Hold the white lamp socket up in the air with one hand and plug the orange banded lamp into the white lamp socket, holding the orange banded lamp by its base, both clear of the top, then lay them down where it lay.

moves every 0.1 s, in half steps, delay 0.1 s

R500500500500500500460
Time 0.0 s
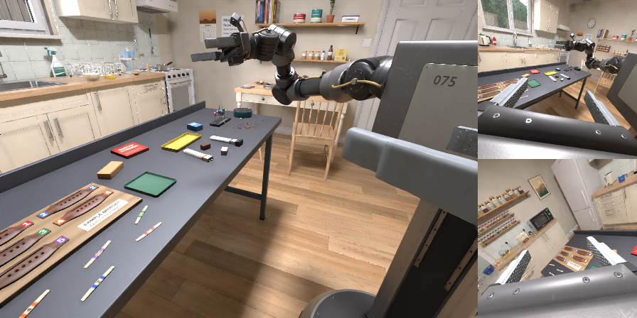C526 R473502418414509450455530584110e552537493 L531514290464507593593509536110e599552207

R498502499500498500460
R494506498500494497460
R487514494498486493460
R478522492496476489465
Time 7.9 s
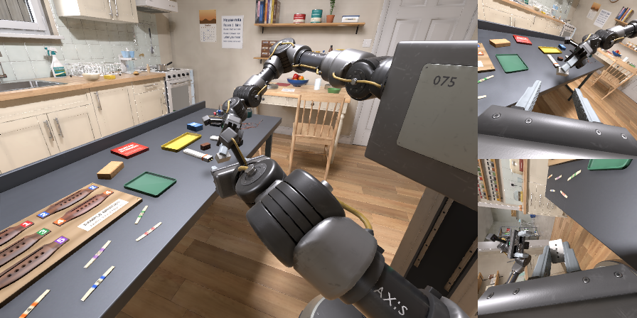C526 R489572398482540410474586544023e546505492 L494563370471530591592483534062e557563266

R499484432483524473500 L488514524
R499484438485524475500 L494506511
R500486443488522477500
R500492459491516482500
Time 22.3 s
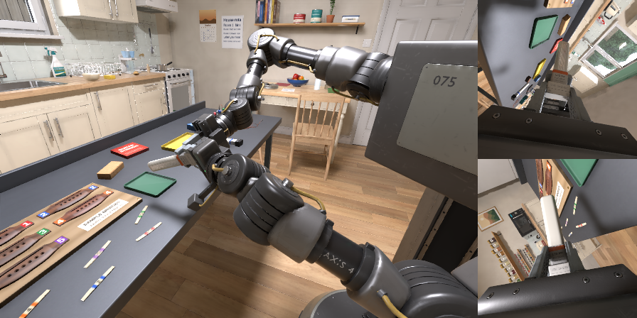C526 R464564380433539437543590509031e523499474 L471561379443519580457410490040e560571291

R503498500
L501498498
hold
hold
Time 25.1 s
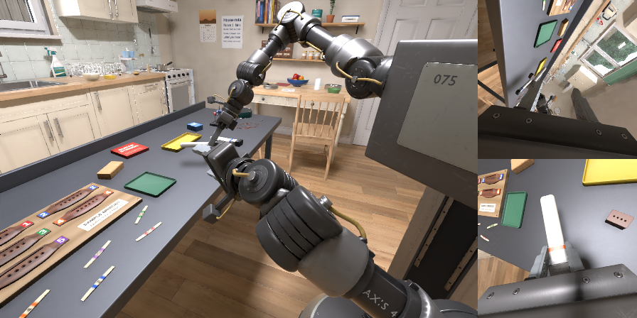C526 R476582449450583477496525597031e548478486 L480558367443519580457410490058e564576280

R510532570533484504500
R509536559527486504500
R507542542520490504500 L502500501
R505544525512494502500
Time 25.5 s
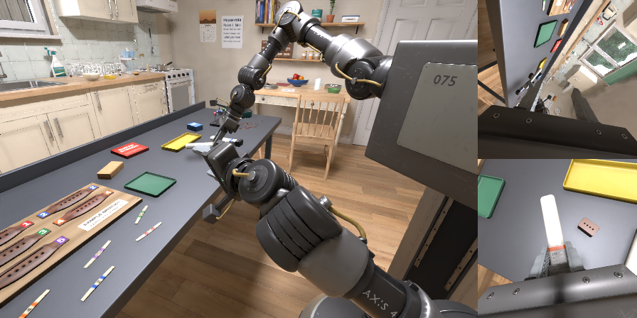C526 R477589462449585489485504599031e547478485 L480558367443519580457410490058e564576280

R502538510
R500530503
R500518500
R501508498
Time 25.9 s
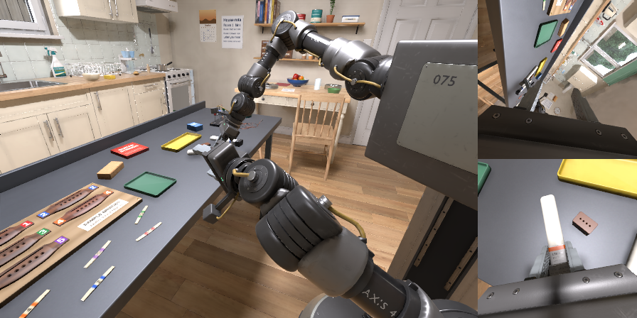C526 R478597464449586491483501599031e546485487 L480558367443519580457410490058e564576280

R501502498502500501500
hold
hold
R500502500498500499519
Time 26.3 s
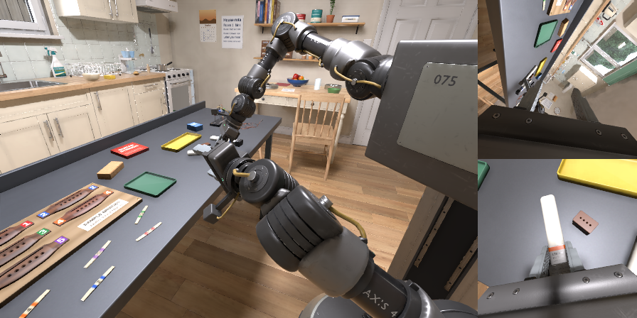C526 R478597464448585492483500599031e546486487 L481558367443519580457410490058e564576280

hold
hold
hold
R501498498
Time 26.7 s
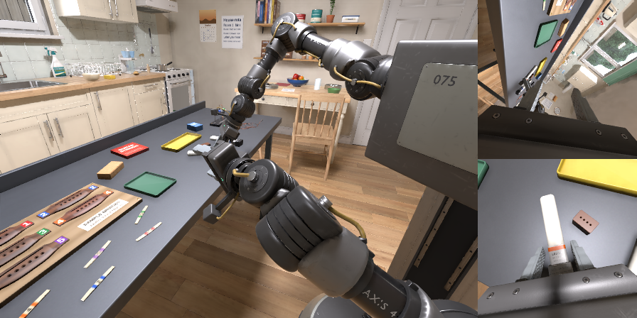C526 R478597464449586491483500599050e546486487 L480558367443519580457410490058e564576280

R503492500
R506484499
R510470500
R514454501
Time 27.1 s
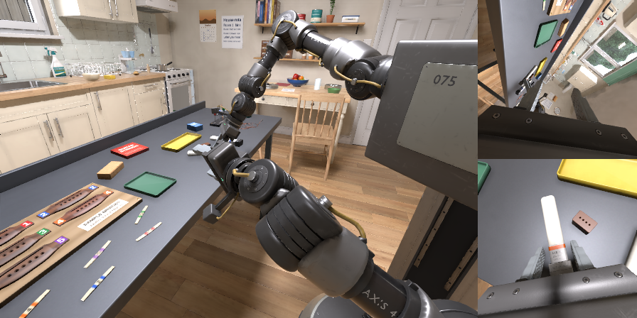C526 R478595464449586491483500599050e546485487 L480558367443519580457410490058e564576280

R519438502
R522426502
R525414505e535416467
R526410503
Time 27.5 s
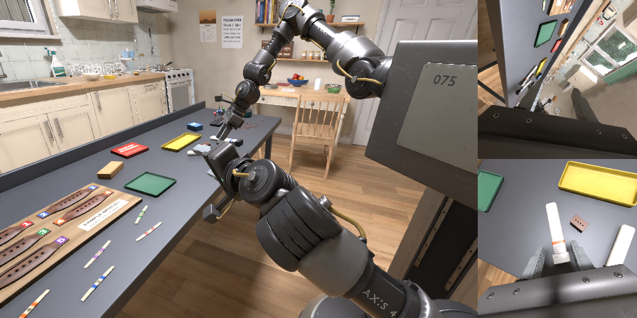C526 R482582465449585491484500599050e550473484 L480558367443519580457410490058e564576280

R526412503
R523422503
R517444504
R509466502
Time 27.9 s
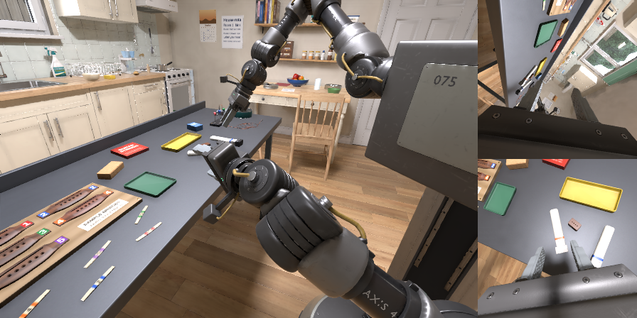C526 R487565466449585491484500599050e560457477 L481558367443518580457410490058e564576280

R504486501
R502496501
hold
hold
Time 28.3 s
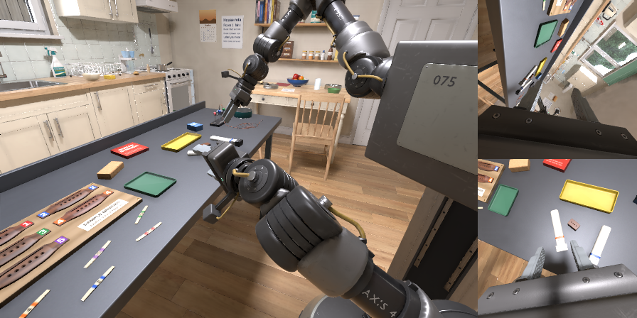C526 R488563466449585491484500599050e563454475 L480558367443519580457410490058e564576280

hold
hold
hold
hold
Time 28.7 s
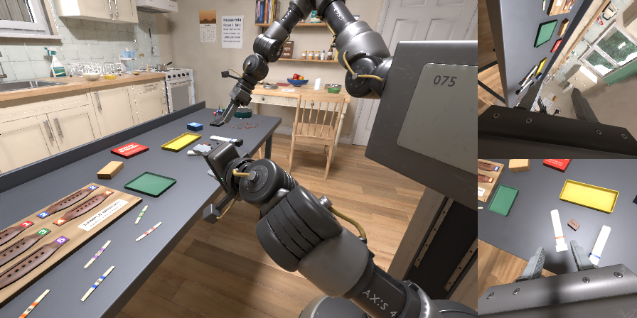C526 R488563466449585491483500599050e563454475 L481558367443519580457410490058e564576280

hold
hold
hold
hold
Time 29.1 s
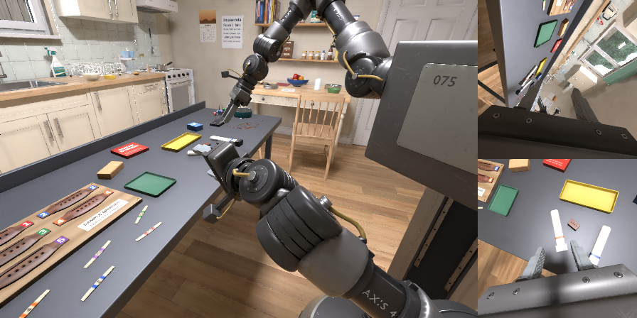C526 R488563466449585491483500599050e563454475 L481558367443519580457410490058e564576280

done
